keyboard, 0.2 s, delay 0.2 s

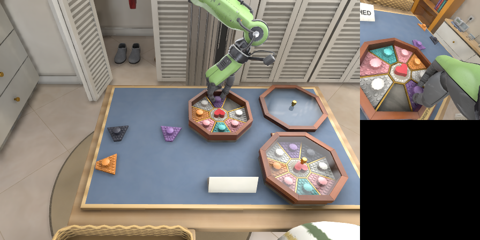R 127 559 586, 3 100 3, -93 4 -38, 7, tips 15 32 124, 15 64 125, 7 45 63, -10 43 56. Base. Camera 604, 1 75 66, 100 -1 0

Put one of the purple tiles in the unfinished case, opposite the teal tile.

> a3 r13 s1 k1 q3 z7 thumb 0 -3 0 index 0 3 0
